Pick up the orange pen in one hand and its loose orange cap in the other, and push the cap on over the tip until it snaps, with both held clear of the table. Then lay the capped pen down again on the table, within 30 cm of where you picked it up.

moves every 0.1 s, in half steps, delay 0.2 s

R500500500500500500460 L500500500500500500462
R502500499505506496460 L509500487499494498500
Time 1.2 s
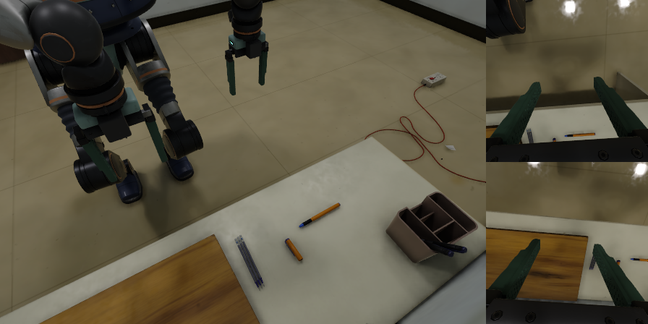C551 R450594323500600501588500548080e386504323 L501608402500600499588501548080e515529470

R503500496513514489460 L522500467497486493500
R502500495520522481461 L536500445493478490500
R503498492526530476500 L547500428491470486500
R506496490533536471500 L558498414489462483500
R507494488535540467500 L566498403488458479500
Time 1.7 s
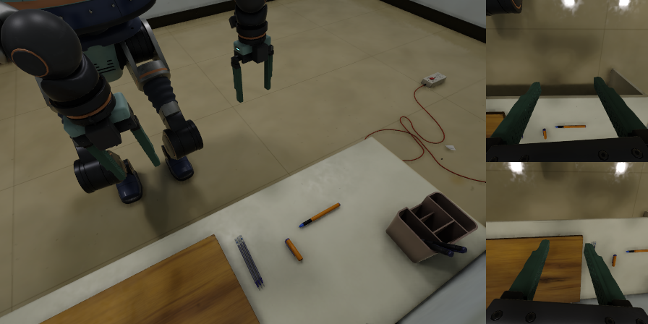C551 R451593322511599511592486536048e381506321 L507608394505600496581498558078e515534467

R508492485539544466500 L570498397487456477500
R508490485539544466500 L570498397487454477500
R507488483539544466500 L571498399488454479500e475536403
R507484483538544464500 L570498397485456478500e479518397
R508484480538544464500 L568498398487456477500e492486393
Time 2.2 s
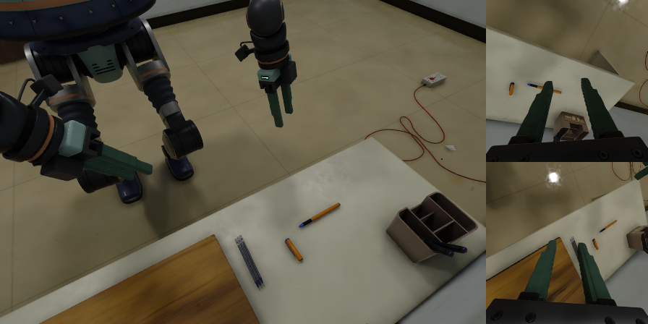C551 R453591319548582531588453488032e362516316 L525607367526596492550494586042e511547446

R508482480538544464500 L571496399487454477500e497460384
R506482479539544466500 L567496410489460481500e489454390
R504482476539544466500 L557496421489470486500e479456397
R504482476538544464500 L545498436493482490500e473460413
R503482474536542465500 L532500456496492495500e477466434
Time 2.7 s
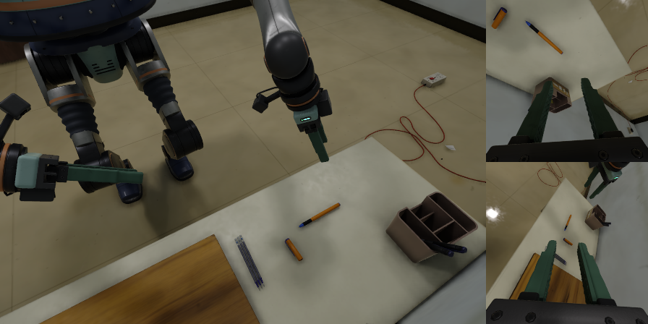C551 R455586313583548527553444436032e344531320 L544607341545589497511498599042e507543415

R501484475535540467500 L522500472
R500486478531536472500
R499488480523528478500 L501500497500502500500
R499490480515518486500
R499494485507508492500 L500500500
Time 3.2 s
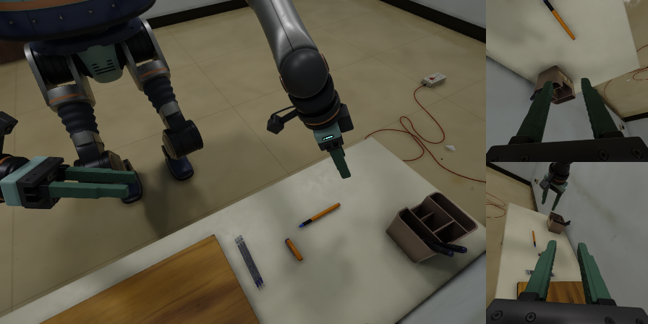C551 R456581306599517503510460409032e336549333 L549606332548588497505500600042e501535400

hold
R500500500500500500500
R500500500
hold
R501502502 L500504500
R501510502e499512498 L500512500e500512500
R500524500e499524498 L500524500e501524502
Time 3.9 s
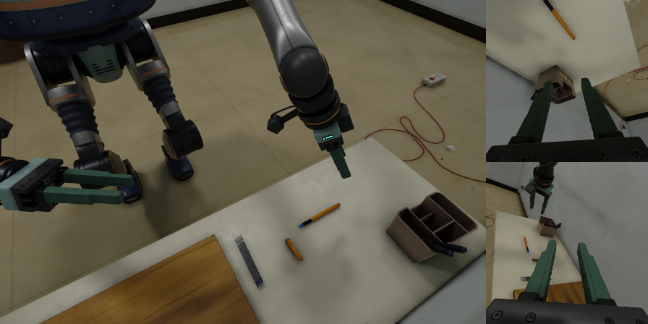C551 R455580303599512498502464407032e336553336 L550606332548588497506500600042e501535400

R500536500e499534498 L500534500e501536502
R500542500e501542502 L500542500e499540498
R500552500e504548505 L500552500e496544495
R500550500e504546503 L500550500e496544495
R500544500e501542502 L500544500e497542499
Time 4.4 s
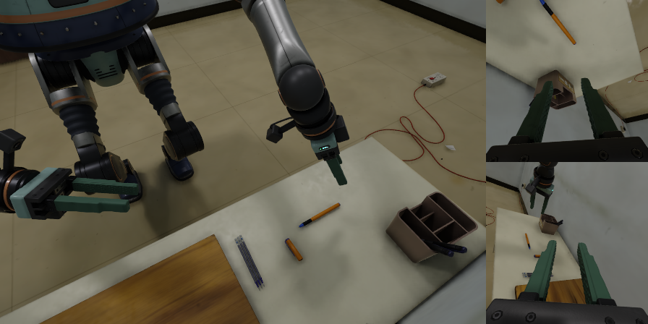C551 R455588304599512498502464407032e336560336 L549614332548588497506500600042e501542400

R500536500e499538498 L500538500e500538500
R500538500e500538500 L500538500e500538500
R499538498e500538500 L500538500e500538500
R500536500e499538498 L500536500e501538502
R500538500e499538498 L500536500e501538502
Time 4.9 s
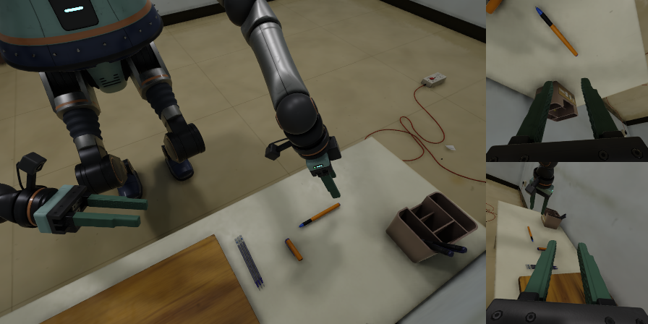C551 R455600304599512498502464407032e336572337 L550626332548588497506500600042e500554399

R500542500e500542500 L500540500e500540500
R500540500e500540500 L500542500e499540498
R500540500e500540500 L500540500e500540500
R500538500e499540498 L500538500e500540500
R500536500e499538498 L500538500e500538500
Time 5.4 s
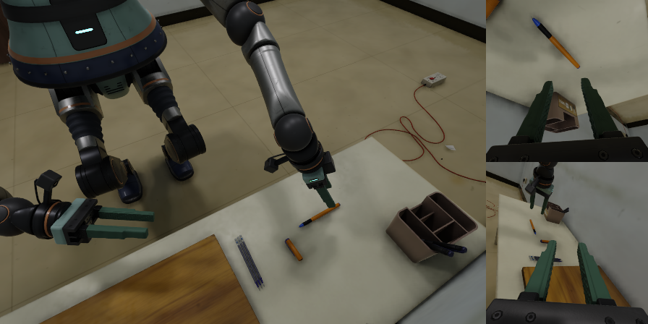C551 R455611304599512498502464407032e336582337 L550637332548588497506500600042e501565399

R500540500e500540500 L500540500e500538500
R500540500e500540500 L500538500e500540500
R500538500e497538499 L500536500e501540502
R500530500e496536495 L500530500e506538504
R500518500e496524495 L500518500e506526504
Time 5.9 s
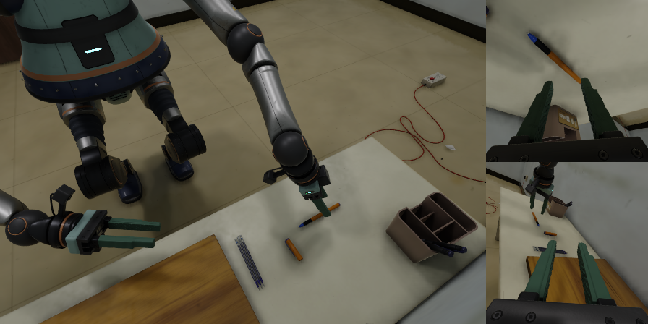C551 R455622304599512498502464407032e336593337 L550648332548588497506500600042e501575399

Re496510497
hold
hold
L500502500
L499506498
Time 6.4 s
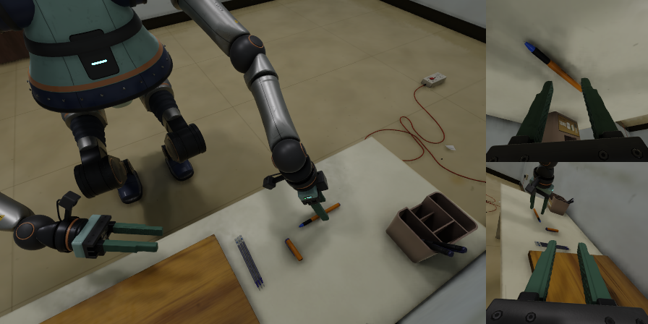C551 R455626304599512498502464407032e335599336 L550652332548588497506500600042e502581400

L501508497
L502510495500502500500
L502510495e495492489
L502510495500502500500e495492489
L502510495500502500500e488498490
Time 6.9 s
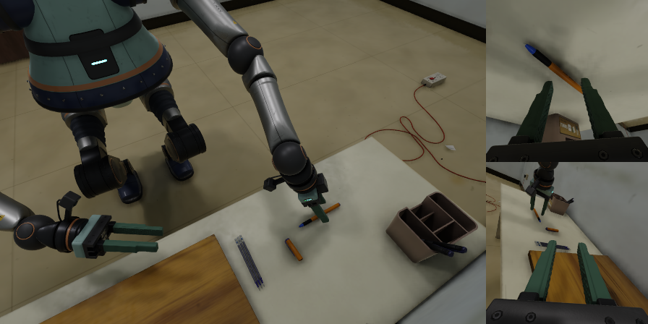C551 R455626304599512498502464407032e335599336 L550654331548588497506500600042e500581399

L501512497500502500500e489502492
L502512499
L502512499
L499510498
L500500500
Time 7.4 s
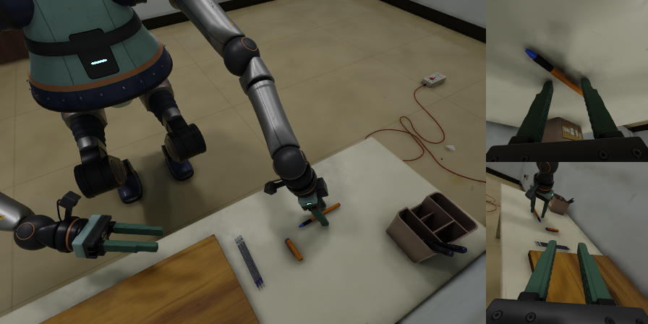C551 R455626304599512498502464407032e336599336 L550657330548588496508500600042e498581396

hold
hold
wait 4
L500500500500500500460
L500500500500500500460
L500500500500500500460
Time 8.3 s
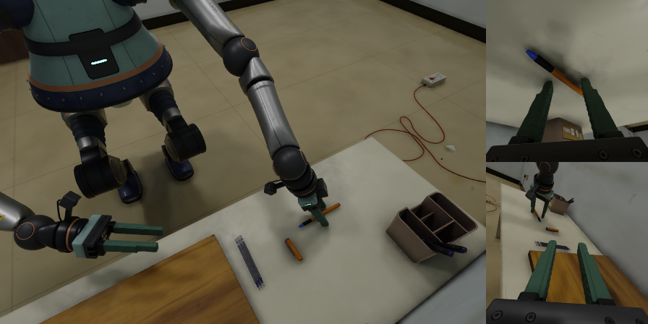C551 R455626304599512498502464407032e336599336 L550657330548588496508500600042e498581395

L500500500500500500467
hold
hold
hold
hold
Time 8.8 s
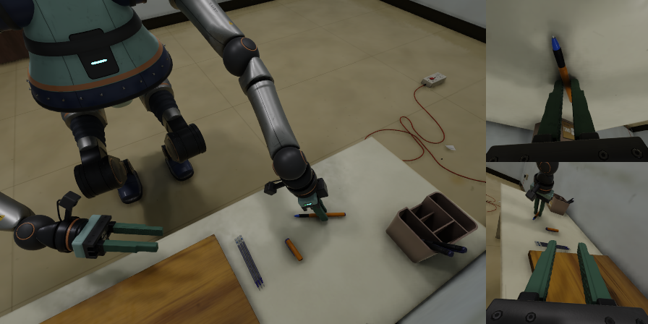C551 R455626304599512498502464407032e336599336 L550656330548588496508500600010e498580395

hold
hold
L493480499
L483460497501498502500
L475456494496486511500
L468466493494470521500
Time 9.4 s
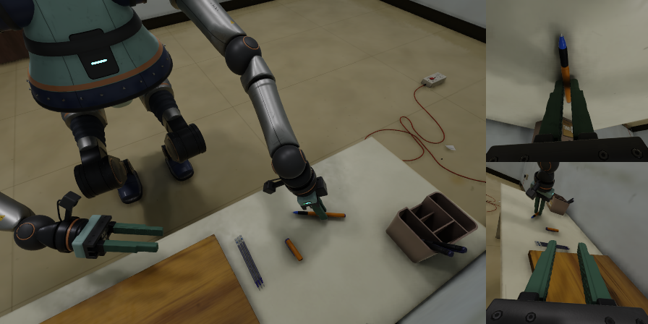C551 R455626304599512498502464407032e336599336 L549654330548588496507500600010e499580397

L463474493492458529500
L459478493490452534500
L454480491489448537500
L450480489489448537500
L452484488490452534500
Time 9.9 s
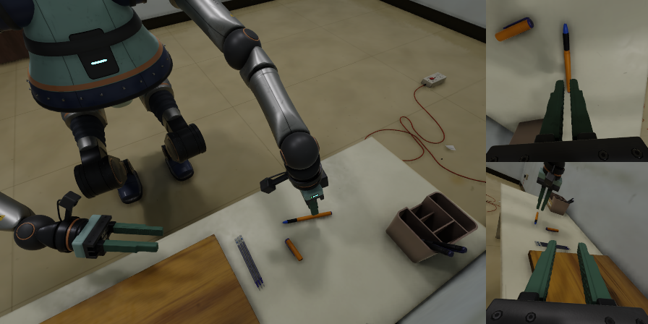C551 R455626304599512498502464407032e336599336 L540645328526597502473505596004e499575393

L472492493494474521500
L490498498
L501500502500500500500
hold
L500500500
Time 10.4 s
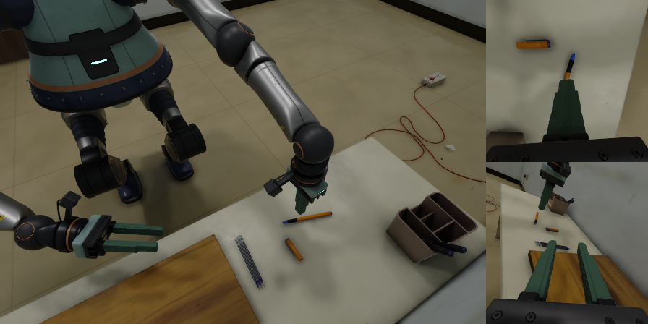C551 R455626304599512498502464407032e336599336 L532643326505600501448502585000e495569387

L500500500500500500534
L504502500502508495500
L510504502504516489500
L514508506507524483500
L519508506507530479500
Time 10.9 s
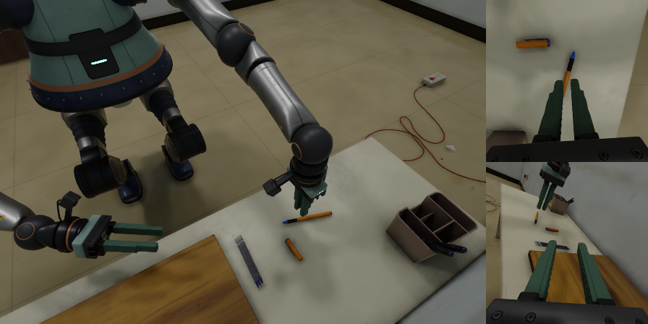C551 R455626304599512498502464407032e336599336 L532643326508600501451503587016e495570388

L523508507510536475500
L526510507511538472500
L520510504507536474500
L515512504507532479500
L510514502506522484500
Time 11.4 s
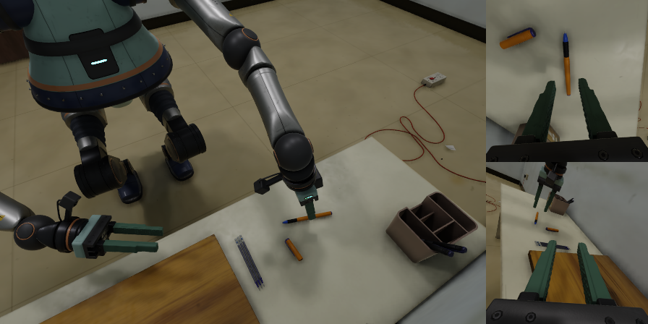C551 R455626304599512498502464407032e336599336 L538645328531595504481503598034e498574392

L504516500504514489500
hold
L502502499
hold
L499500498
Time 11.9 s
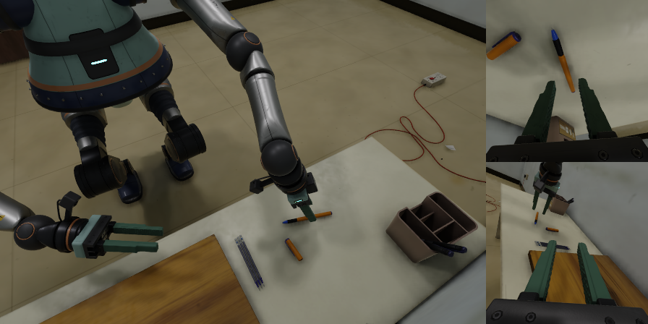C551 R455626304599512498502464407032e336599336 L540648328542591501496500600034e500578396

hold
L500504500
L500508500
L500512500
L500512500
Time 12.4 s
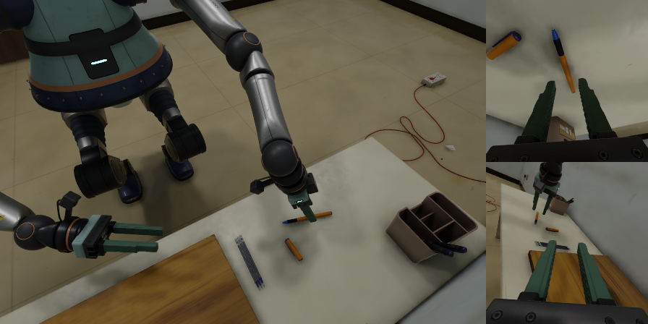C551 R455626304599512498502464407032e336599336 L540649328541591501496500600034e499578395

L498512501
L498510501
L500512500
L500512500
L500512500
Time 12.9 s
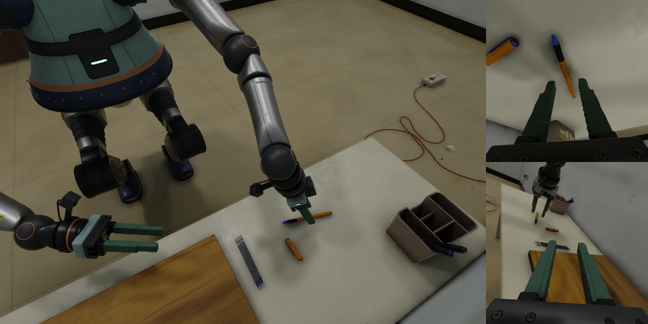C551 R455626304599512498502464407032e336599336 L540652328541591501496500600034e498578394

L500510500
L500510500
L500512500
L500512500
L500512500
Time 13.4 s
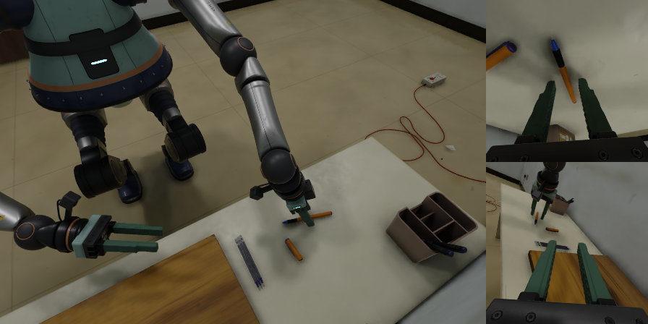C551 R455626304599512498502464407032e336599336 L540655328541591501496500600034e496579393

L500510500
L500510500
L500500500
hold
hold
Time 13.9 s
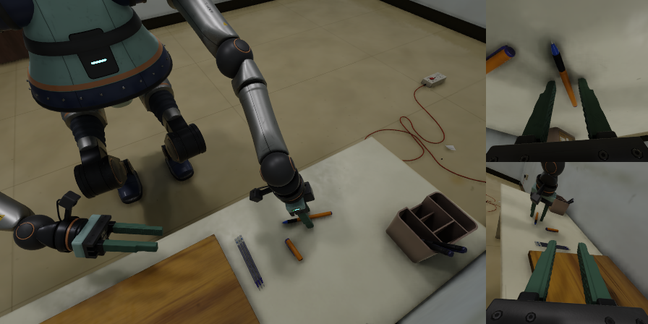C551 R455626304599512498502464407032e336599336 L540657328542591501496500600034e494580392

hold
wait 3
L501500502502500499466
hold
L500500500500500500500
hold
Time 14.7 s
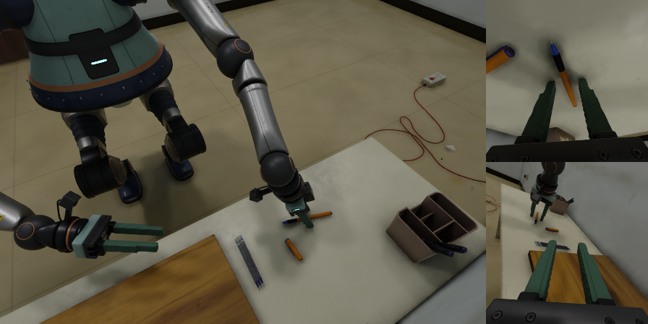C551 R455626304599512498502464407032e336599336 L540657328542591502496500600034e494580392

hold
hold
hold
hold
hold
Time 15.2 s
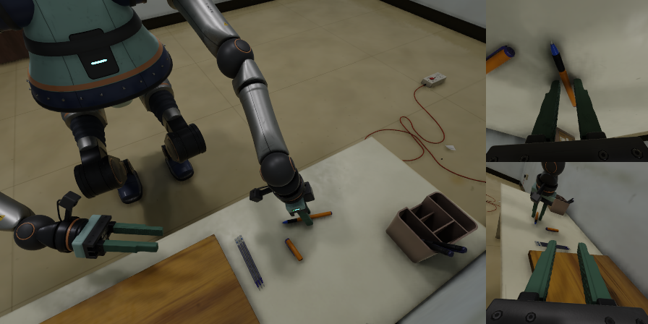C551 R455626304599512498502464407032e336599336 L540657328542591502496500600016e494580392

hold
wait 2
L490478503
L478460504499498503500
L473462504495482513500
L469470500492466524500
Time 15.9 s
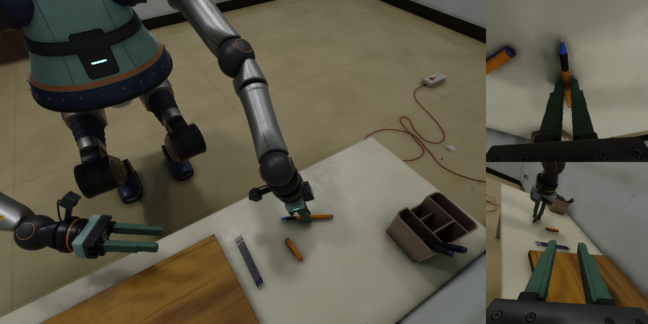C551 R455626304599512498502464407032e336599336 L539655328542591502496500600010e496580394

L463476498489456532500
L457478494488448535500
L454480491487446537500
L453482490487448537500
L452480488485446538500
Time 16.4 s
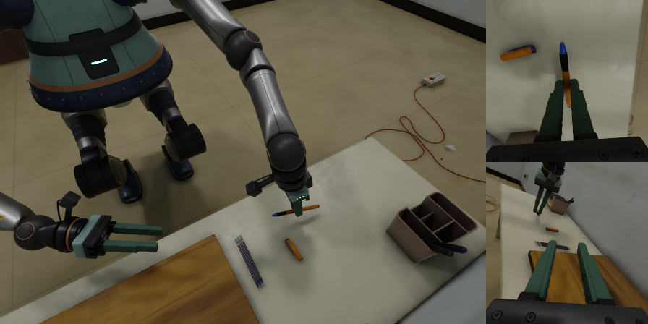C551 R455626304599512498502464407032e336599336 L530646328519598504463504593010e499576394

L447480483485444538500
L448484481487448537500
L446482480487448537500
L446482480487446537500
L445484478485446538500e504546540
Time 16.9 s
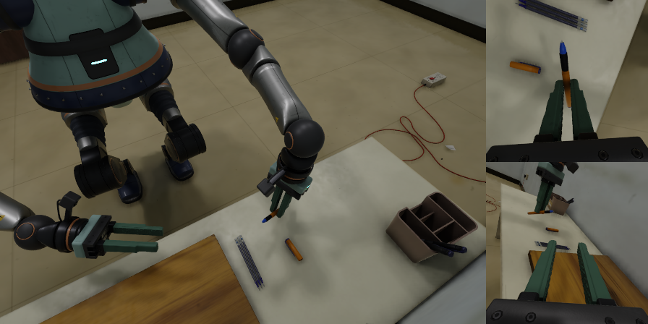C551 R455626304599512498502464407032e336599336 L516641324484598491423493563010e501577396

L446484475484446536500
L446482475486446536500
L448482474487446537500
L445482473485446538500
L448482474485448538500
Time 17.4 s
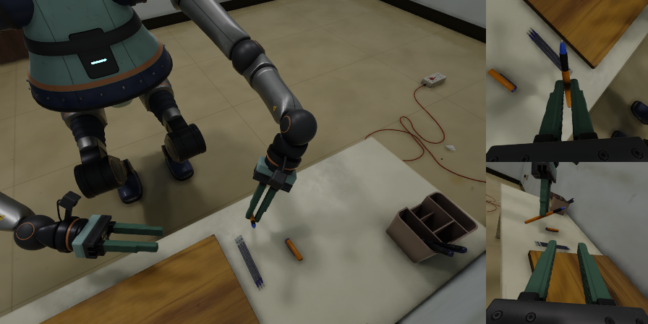C551 R455626304599512498502464407032e336599336 L501636318462585464408468521010e502588408

L449482473487448537500
L451480473487446537500
L455480475485446538500e452556539
L456480477485446538500e439556534
L458480478487446537500
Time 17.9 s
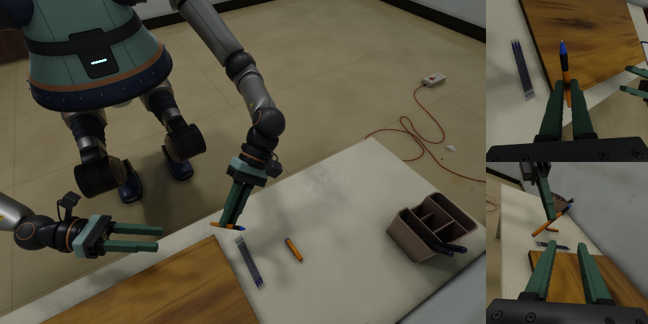C551 R455626304599512498502464407032e336599336 L487631311462564433424437483010e496602420

L463480483487452533500
L471484485489460528500
L481486489493470521500
L488490493494478516500
L494496496497488508500
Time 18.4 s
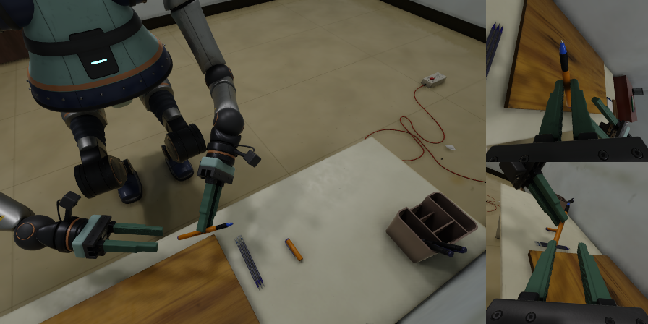C551 R455626304599512498502464407032e336599336 L476625305480544413461414466010e478615427

hold
hold
hold
R517500503
R534502506
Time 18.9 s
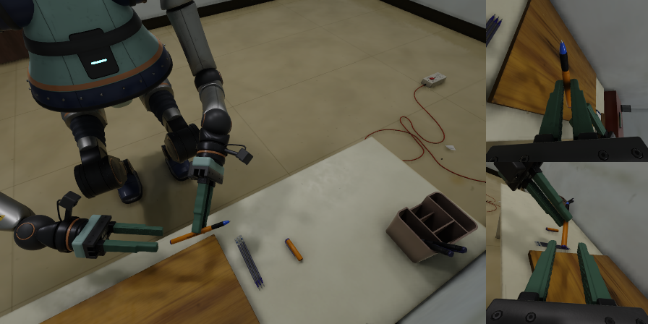C551 R455626304599512498502464407032e336599336 L475624305486541410472411464010e472617427

R547504506
R554504505
R545502505
R525502501
R511502499500500500500
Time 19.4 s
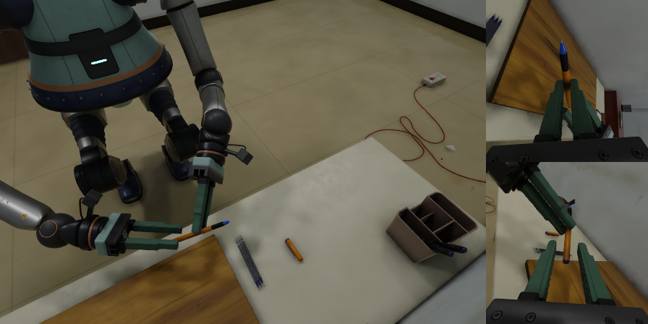C551 R466627305599511498502464407032e344600336 L475624305486541410471411464010e472617427

hold
R500500500
R500500500500500500468
hold
R500500500
hold
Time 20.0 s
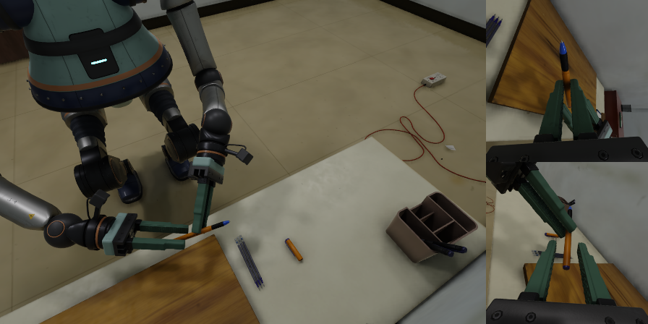C551 R468627305599511498502464407027e348600336 L475624305486541410471411464010e472617427

hold
hold
hold
hold
L500500500500500500525
hold
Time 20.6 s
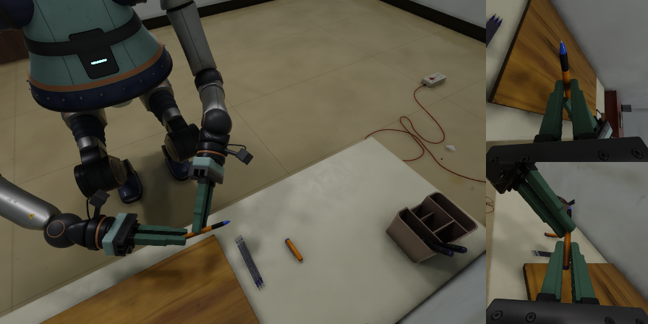C551 R468627305599511498502464407009e348600336 L475624305486541410471411464010e472617427

hold
hold
hold
hold
L503496512
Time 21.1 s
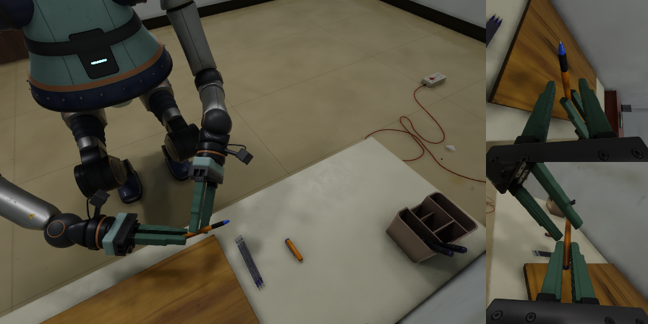C551 R468627305599511498502464407009e348600336 L475624305486541410471411464035e472617427

L512488530
L531488541505502493500
L552494539516508479500
L574508529526514463500
L596524514534518455500
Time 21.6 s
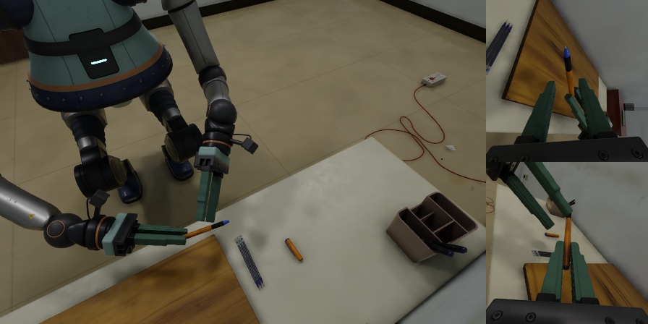C551 R468627305599511498502464407009e348600336 L480622311487544411467414462035e474617431

L612538501538518450500
L617548490537518449500
L614558483535518449500
L610568480537518449500
L589568481536516451500
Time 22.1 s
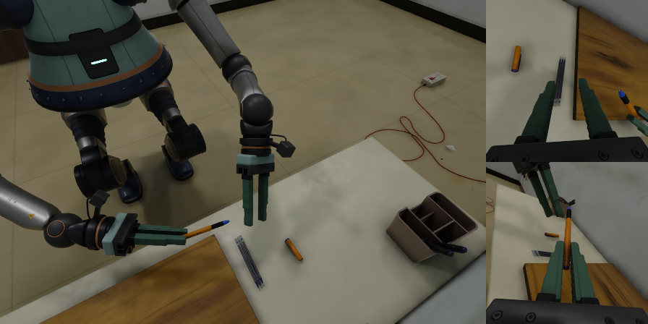C551 R468627305599511498502464407009e347600336 L507632312500573432429453448035e494605423

L564564485530514457500
L539554490522512467500e493474454
L519546493513508480500e499480471
L507530497506502490500e502488486
Le499496494
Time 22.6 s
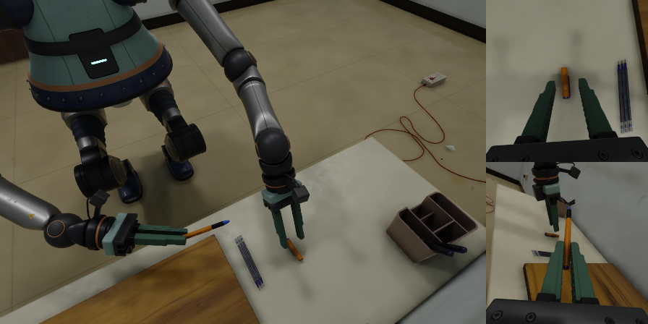C551 R468627305599511498502464407009e348600336 L526648308523585453412497452035e497593407

L499502498500500500500
hold
hold
L497502499
L499506498
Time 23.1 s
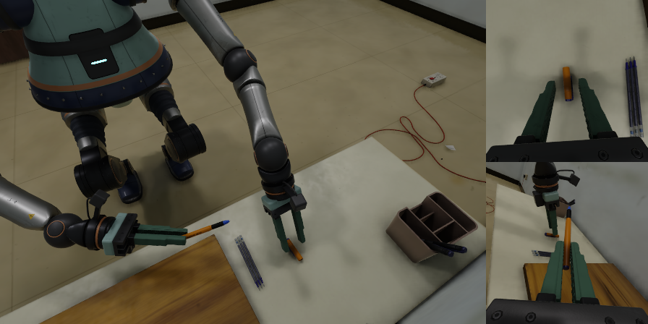C551 R468627305599511498502464407009e347600336 L527651308525586455412500453035e497592405

L502510499498498501500
L501510497
L499512498500498500500
L499510498
L500510500e504496498
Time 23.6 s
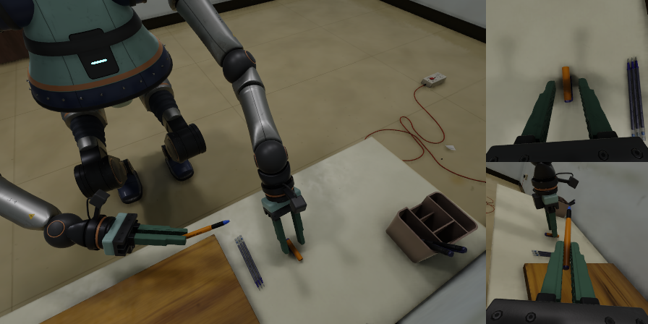C551 R468627305599511498502464407009e347600336 L527653308525585454412500452035e496592404

L501510502e506494499
L501510502e504496498
L500510500
L502510499
L500500500
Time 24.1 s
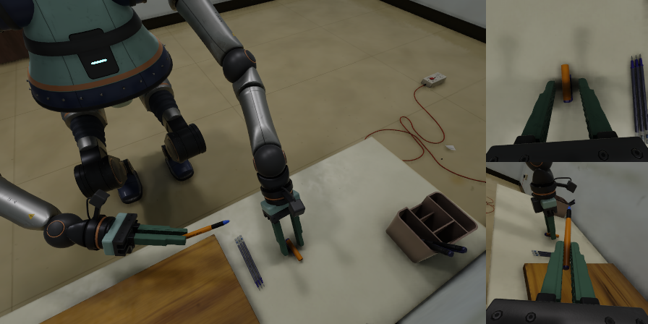C551 R468627305599511498502464407009e347600336 L527656308525585455413500451035e496591404

hold
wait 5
L499500498
L499500498500500500466
hold
hold
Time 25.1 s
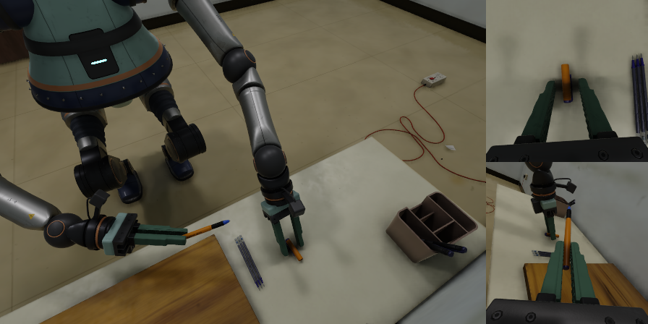C551 R468627305599511498502464407009e347600336 L527656308525585454413500452034e496591403

hold
hold
hold
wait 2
R504498505492494502500 L497480508500502500500
R512494510482486504500 L494458516499508503500
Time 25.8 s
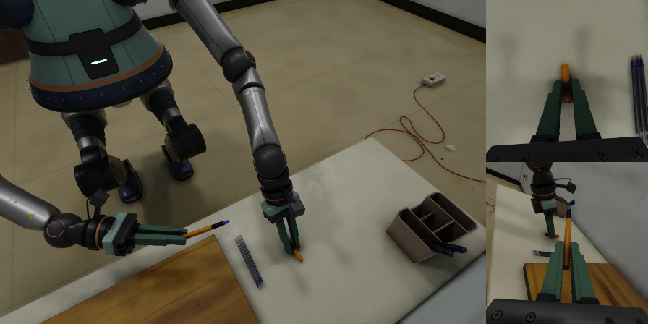C551 R468627305599511498502464407009e347600336 L527656307525585454413500452014e496591403

R519490515473480504500 L488450530499526503500
R523490520468474507500 L480450545497546504500
R527488523461470508500 L471446565496558506500
R527486524457468508500 L462442578496566506500
R528488526457466508500 L456442588496570506500
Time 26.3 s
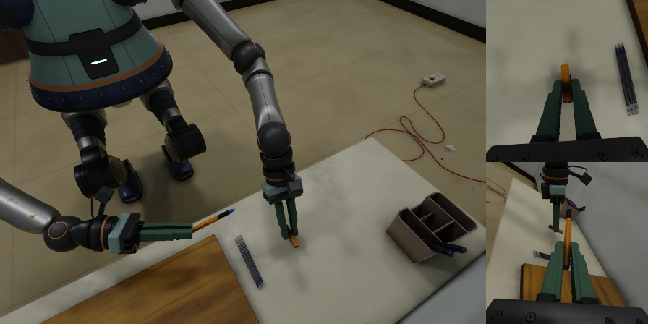C551 R472626308598515510517448416009e352596332 L524646314515585449405498469014e505591415

R525492524458468509500 L454446589495568509500
R521496521462472509500 L455454582495568509500
R519498520468476507500 L456460570495568507500
R512500516476480505500 L462470550496560506500
R508500512484486503500 L470480530496552506500
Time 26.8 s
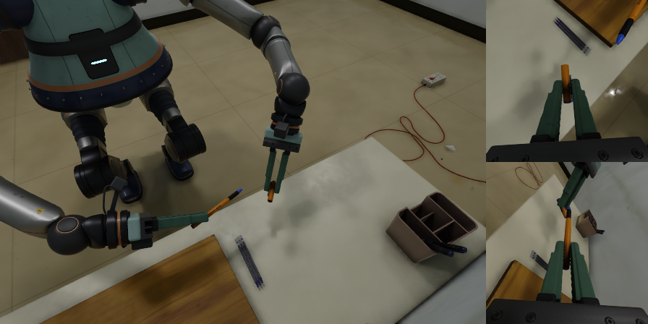C551 R479623314591530529542423451009e362587327 L513631336478582448405494530014e516584438

R505502506492494502500 L481488511497538504500
L488494503499526503500
L494498501501514502500
hold
hold
